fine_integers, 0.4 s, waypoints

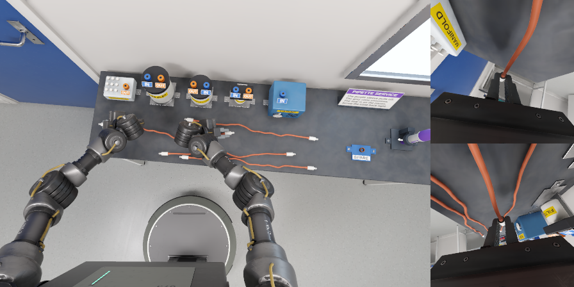R 539 -192 67, 17 -68 -71, 99 13 12, 13. L 572 292 68, 21 69 -69, -97 7 -22, 12. Base. Camera 307 -153 1186, 17 0 -99, 0 -100 0
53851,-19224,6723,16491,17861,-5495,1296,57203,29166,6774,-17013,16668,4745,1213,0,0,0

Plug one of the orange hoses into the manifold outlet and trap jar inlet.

56233,-21721,8136,16898,16601,-995,0,57790,27148,7862,-17256,15606,-146,0,15,0,0
